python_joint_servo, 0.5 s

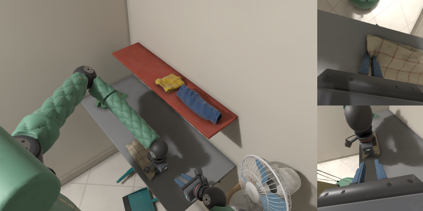R joints 63 47 -86 122 -85 33 -36, 581 36 156, -6 84 -53, 100 7 0, 28. L joints 76 50 -108 123 65 -75 82, 565 196 13, -1 6 -100, -6 100 6, 8. Torso joints 748. Base. Camera 208 -330 1164, 39 57 -72, 82 -57 0
right.servo_j([1.098, 0.818, -1.501, 2.126, -1.476, 0.582, -0.624])
right.gripper.move(0.028)
left.servo_j([1.328, 0.876, -1.884, 2.149, 1.134, -1.314, 1.431])
left.gripper.move(0.008)
torso.move(0.748)
base.move(0.000, 0.000, 0.000)

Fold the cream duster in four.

left.servo_j([1.327, 0.880, -1.888, 2.147, 1.130, -1.321, 1.428])
left.gripper.move(0.005)
